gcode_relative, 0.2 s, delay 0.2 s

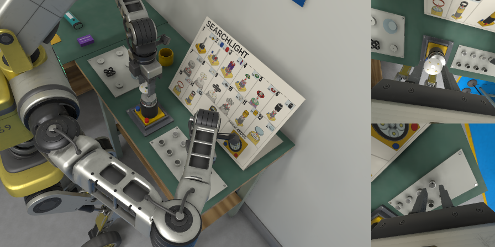R 373 -294 48, 0 0 -100, -28 -96 0, 30. L 326 -33 153, 0 1 -100, 11 -99 -1, 45. Base. Camera 89 -610 860, 32 46 -83, 87 -49 6

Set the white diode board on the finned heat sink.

T2 G91 G1 X0.1 Y-0.7 Z-2.7 A0.0 B0.0 C0.0 S42.4
